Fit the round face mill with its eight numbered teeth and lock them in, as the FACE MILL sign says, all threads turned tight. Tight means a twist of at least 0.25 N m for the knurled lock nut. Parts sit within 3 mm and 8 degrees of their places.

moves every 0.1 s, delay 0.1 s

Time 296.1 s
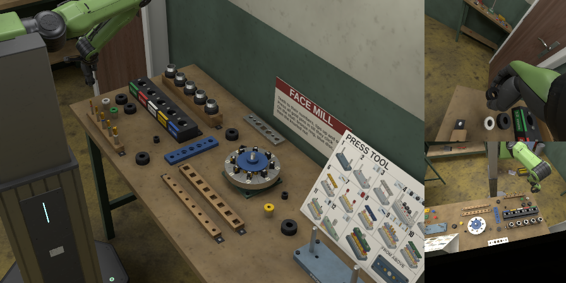C538 R384782708500600502475498597031t516520624i524566625m506567625r490543556e444682684

R501499498 B489501444
B488501436
B486501430
R500499500500500500500 B485501425
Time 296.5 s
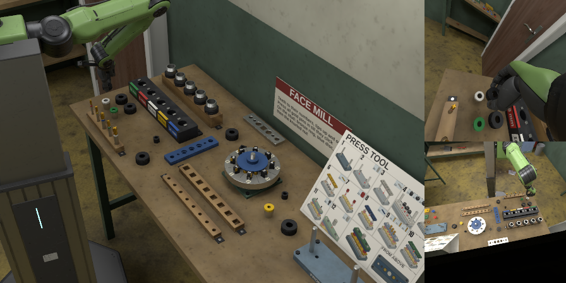C538 R404782697500600502491498600031t514520625i524566625m506567625r490543556e459683664

B484501421
R501499499 B484501421
B484501423
Rt501511498m501495498 B485501427
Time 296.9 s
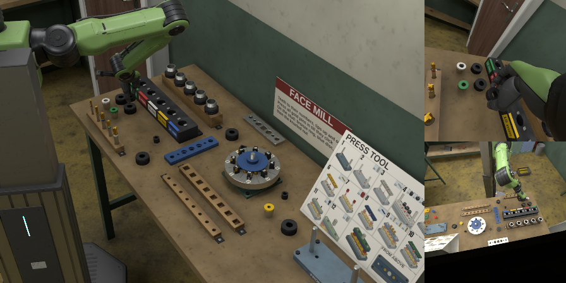C538 R430782676501600502513498599031t514520625i524566625m506567625r490543556e475683631

B487501432
B488501440
B490501450
R498500501 B492501461
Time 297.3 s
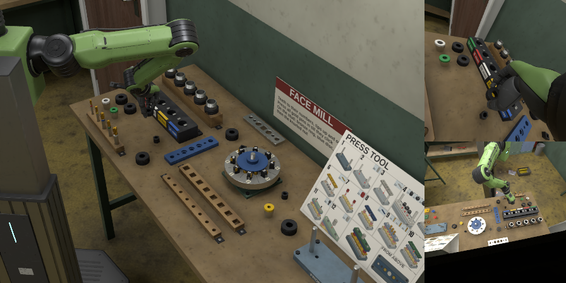C538 R448782653501600501533498594031t514520625i524566625m507567625r490543556e483683600

B495500472
B497500485
R499500502
hold
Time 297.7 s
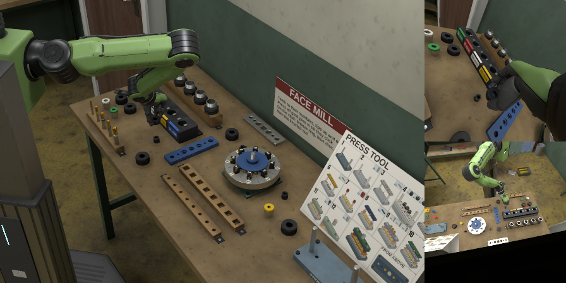C538 R454782642501600501541499591031t514520625i524566625m507567625r490543556e485682587

hold
hold
Rt502511498
hold
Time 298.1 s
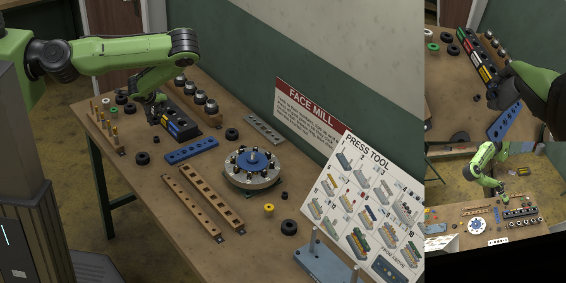C538 R453782642501600501541499591031t514520625i524566625m507567625r490543556e485682587

hold
R500493500501502497500t501515497i498493498m499493497
R503488501503503494500t501516496i498492498
R512494506502500494500
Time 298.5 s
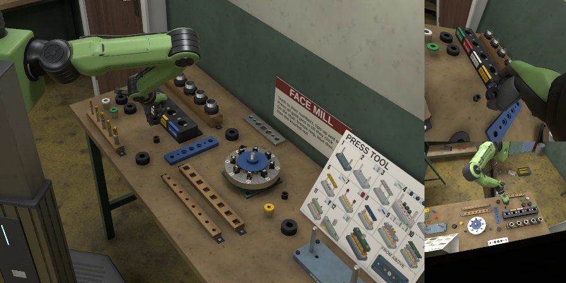C538 R454782642501600501541498591031t516520625i524566625m507567625r490543556e485682588

R523506511500495496500
R535517514499491498500
R543523514498489501500
R544522510497489503500
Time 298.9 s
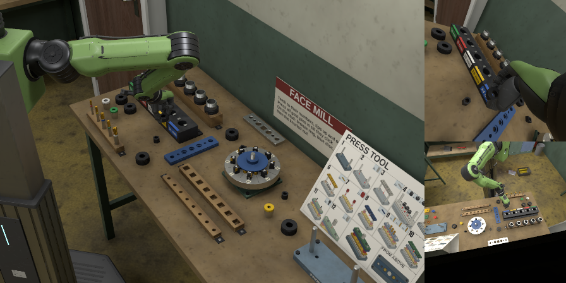C538 R463783646509600503537494593031t516521624i523566625m506567625r490543556e485684583

R542518505497489504500
R538514501498489505500
R537510498498490506500
R536506494499490506500
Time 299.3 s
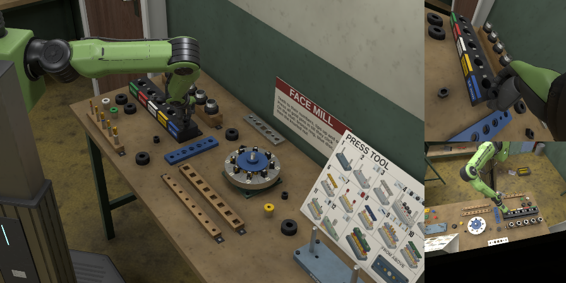C538 R481791649503600500521500598031t516521624i523566625m506567625r490543556e485685581

R536501491499490506500
R536498486499490506500t500515497
R538494482499490505500
R538491477499490505500
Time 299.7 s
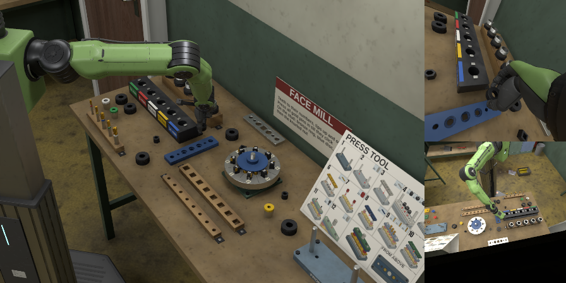C538 R496792645494600498507502600031t516521624i523566625m506567625r490543556e485687579

R538488473499491504500
R538486469500492502500
R539484465501492500500
R537482462501493499500
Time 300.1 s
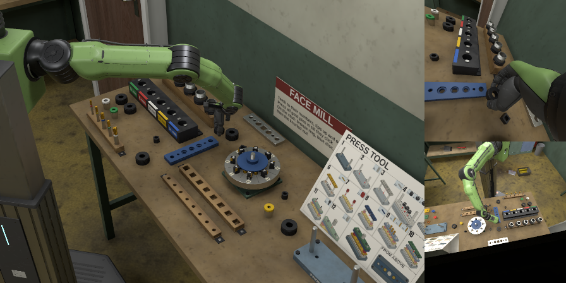C538 R512788634489599496493503600031t515521624i523566625m506567625r490543556e485689577

R535481460501493498500
R531480458502493498500
R529480456502493497500
R524480456502494497500t499515497
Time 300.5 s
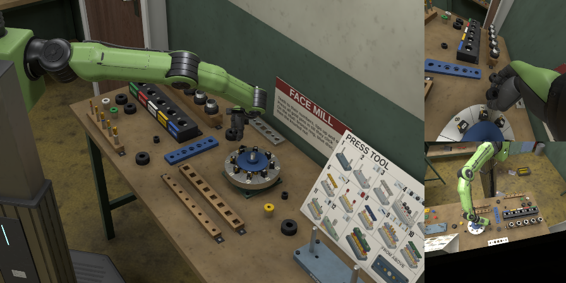C538 R528780617491600498483500598031t515521624i523566625m506567625r490543556e485692572

R519482458502495497500
R513490466502496496500
R508498476502498496500
R503504487501500497500
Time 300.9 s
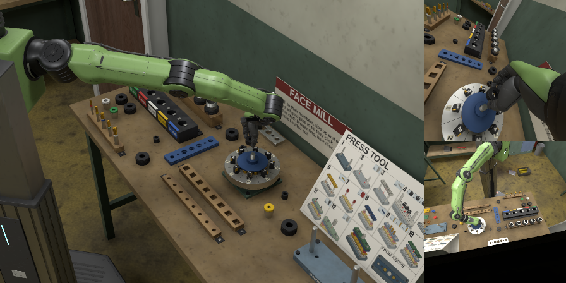C538 R536773601496600501476498597031t514521624i523566625m506567625r490543556e484695567

R501507496500502498500
R500506500
hold
hold
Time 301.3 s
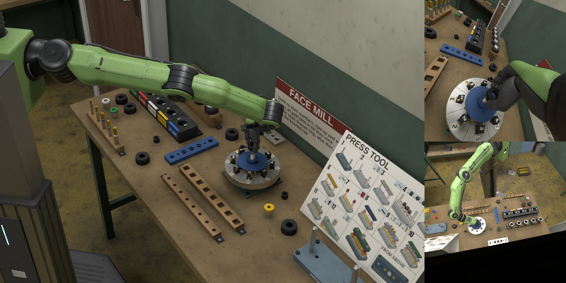C538 R537775596499600502476498597031t514521624i523566625m506567625r490543556e483697565

hold
hold
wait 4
R500503501500503501500
R500507501500506501500t502515497
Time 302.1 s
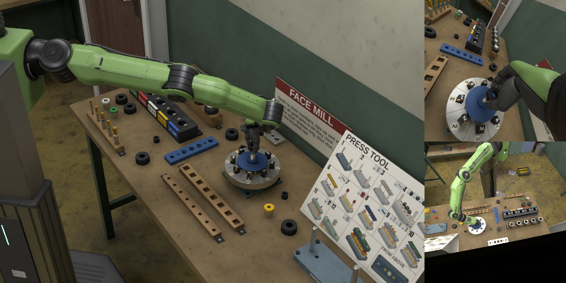C538 R537776596500600502477498597031t514521624i523566625m506567625r490543556e483697565

R500509500501507501500
R500508500501507501500
R500507500500506501500
R500505500500504500500
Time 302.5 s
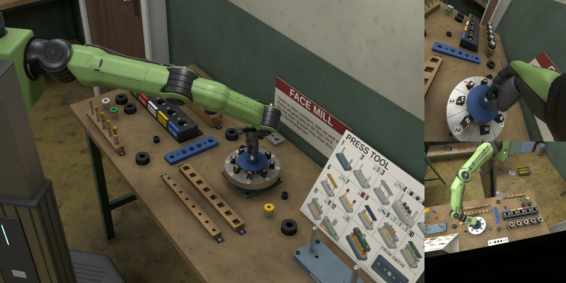C538 R537780597498600503487497599031t515521624i523566625m506567625r490543556e483698563

R500504500500503500500
R500504500500502500500
R500505500500503500500
R500506500500503500500
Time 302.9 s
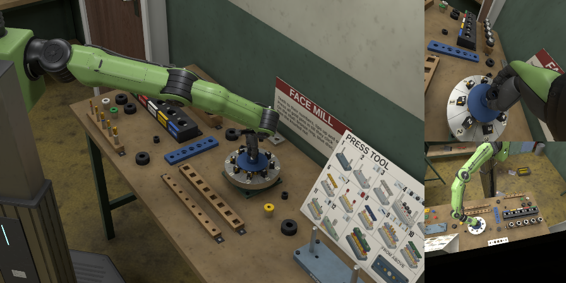C538 R538781597498600503491497600031t515521624i523566625m506567625r490543556e483699562

hold
hold
hold
hold
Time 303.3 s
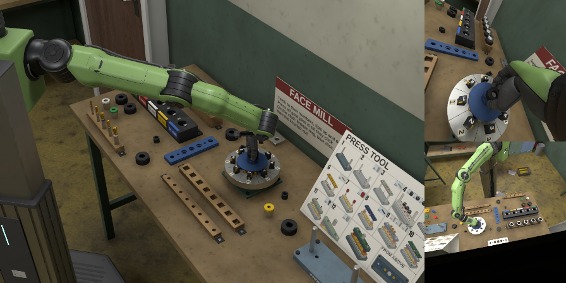C538 R538783596499600503493497600031t515520624i523566625m506567625r490543556e482699562

hold
R500501500500501500500
R500502500
R500503501500502500500t500512498i499494498m501495499
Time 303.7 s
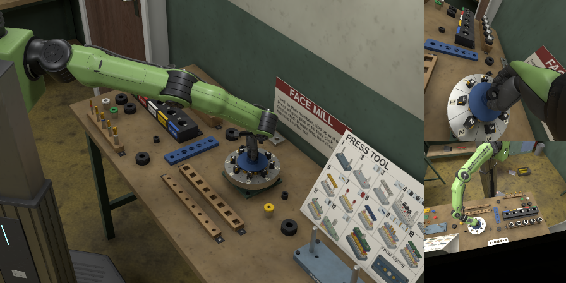C538 R538783596499600503494497600031t515521624i523566625m506567625r490543556e482699562

R500502501t500504500i500498500m500498500
R500501501t500499500i500501500m500501500
Rt500498500i500502500m499502500
Rt500498500i500504500m500504500
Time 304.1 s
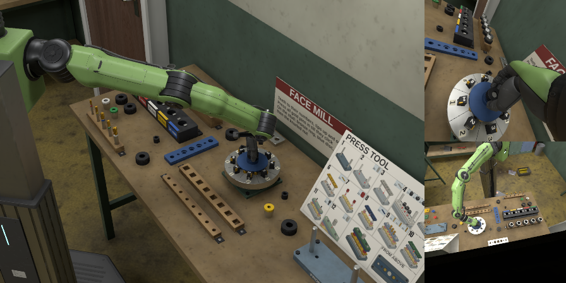C538 R538784597499600503496497600034t515518625i523566626m506567625r490543556e482700561

Rt500497500i500505500m500505500
Rt501493500i500511500m500510500r500498504
Rt501495500m500508500r500499505
Rt500499500r500499505
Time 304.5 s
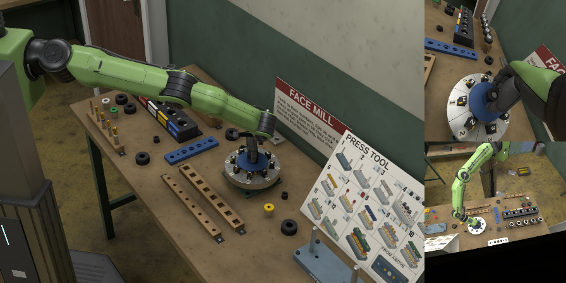C538 R538784597499600503496497600048t515513625i523575626m506576625r490542558e482700561

Rt500502500r500499505
Rm501501500r500499505
R499500497500500501500r500499504
R492500487501497504500t500501500
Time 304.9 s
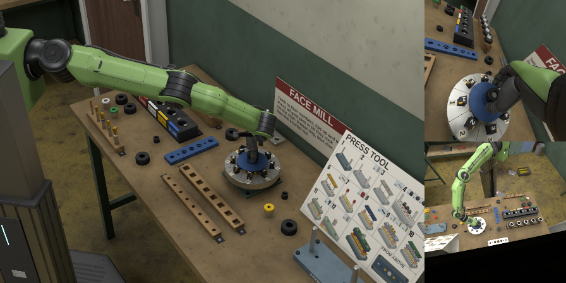C538 R537784597499600503496497600050t515514625i523579625m506579625r490541565e482700561

R486499478502494506500
R494499482501497503500
R507499491499502498500
R515500497498506495500m499492499
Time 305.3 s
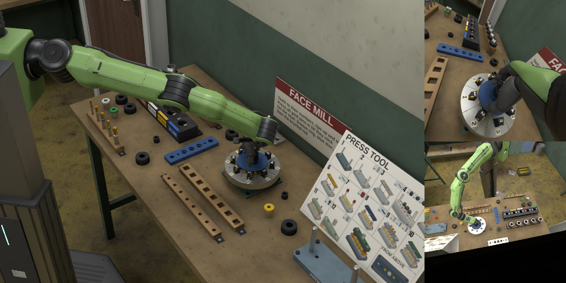C538 R534784591494600504492495600054t515514625i523579625m508587626r490540566e481701559

R519500497498507494500m498489499
R521500494499508494500m497486498
R521501495499508494500i499493500m498486498
R515501515500505494500i498488500m499489498
